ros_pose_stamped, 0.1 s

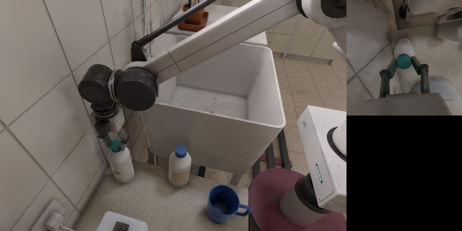R 814 192 198, 0 0 -100, -100 -2 0, 41. Camera 538 527 735, 17 -69 -70, -97 -26 3
pose: {position: {x: 0.8135, y: 0.1916, z: 0.1985}, orientation: {x: -0.714, y: 0.700, z: -0.002, w: 0.001}}
gripper: {position: 0.0413}

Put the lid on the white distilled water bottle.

pose: {position: {x: 0.8134, y: 0.1917, z: 0.1990}, orientation: {x: -0.714, y: 0.700, z: -0.003, w: 0.001}}
gripper: {position: 0.0506}
